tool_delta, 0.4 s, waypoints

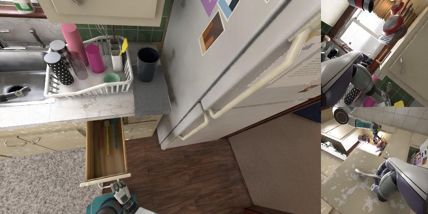R -114 987 -28, -61 34 72, -18 -94 29, 0, tips 15 44 105, 20 52 102, 7 31 66, -8 29 64, -17 31 56. L -376 414 262, 56 7 83, 79 25 -56, 93, tips 15 10 122, 21 -103 119, 4 -105 123, -13 -106 119, -28 -101 98. Camera 1064, 16 89 43, 98 -18 0

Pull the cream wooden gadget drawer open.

R500497497501501500502t502485501i498514503m499503515r499501510l499500511 L500500500
